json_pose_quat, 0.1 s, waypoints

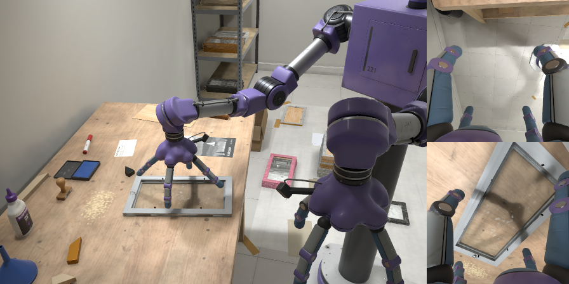R 757 -317 57, 1 0 -100, 80 60 1, 195, tips 0 -105 181, 145 0 159, 0 110 179, -145 0 158. L 791 319 290, -2 6 -100, -8 -100 -6, 195, tips 0 110 179, 110 0 179, 0 -110 179, -110 0 179. Camera 1265 559 855, -51 -67 -54, -78 62 -4
{"right": {"position": [0.757, -0.317, 0.057], "rotation": [0.003, 0.449, 0.894, 0.003], "gripper": 0.195, "thumb": [0.000, -0.105, 0.181], "index": [0.145, 0.000, 0.159], "middle": [0.000, 0.110, 0.179], "ring": [-0.145, 0.000, 0.158]}, "left": {"position": [0.791, 0.319, 0.290], "rotation": [0.030, -0.999, 0.038, 0.011], "gripper": 0.195, "thumb": [0.000, 0.110, 0.179], "index": [0.110, 0.000, 0.179], "middle": [0.000, -0.110, 0.179], "ring": [-0.110, 0.000, 0.179]}}

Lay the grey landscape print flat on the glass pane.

{"right": {"position": [0.732, -0.335, 0.062], "rotation": [-0.002, 0.520, 0.854, 0.003], "thumb": [0.000, -0.109, 0.179], "index": [0.146, 0.000, 0.158], "ring": [-0.146, 0.000, 0.158]}, "left": {"rotation": [0.031, -0.999, 0.038, 0.011]}}
